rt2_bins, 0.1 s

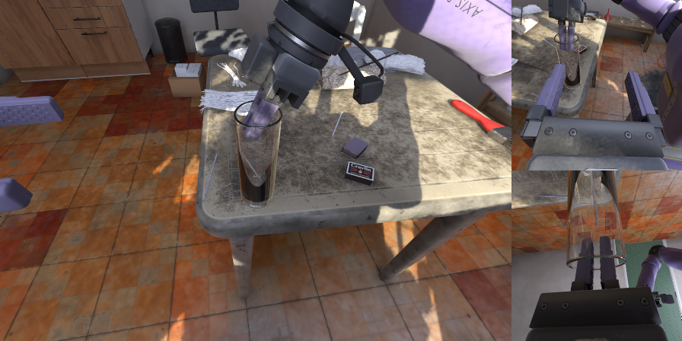R 406 -41 156, 0 45 -89, -100 -1 0, 7. L 311 125 225, 14 -99 -7, -99 -13 -6, 68. Camera 185 -11 321, 65 -10 -75, -15 -99 0

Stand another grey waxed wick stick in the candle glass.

0 128 128 129 128 128 128 223 128 128 128 128 128 128 0
